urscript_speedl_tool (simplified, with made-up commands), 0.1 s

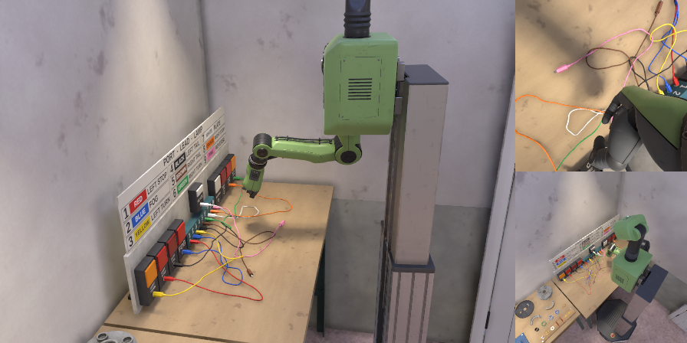R -49 718 1594, -17 52 83, -23 80 -55, 13, tips 17 27 106, 17 67 108, 6 43 74, -10 40 66. Base. Camera 877, -2 39 92, 100 4 0

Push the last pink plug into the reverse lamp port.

speedl(in_tool([0.079, 0.123, 0.027, -0.35, 0.03, -1.33]), a=5)
rq_move(219)
set_thumb([0.000, 0.000, 0.000])
set_index([0.000, 0.000, 0.000])
set_middle([0.000, 0.000, 0.000])
set_ring([0.000, 0.000, 0.000])
set_base([0.000, 0.000, 0.00])
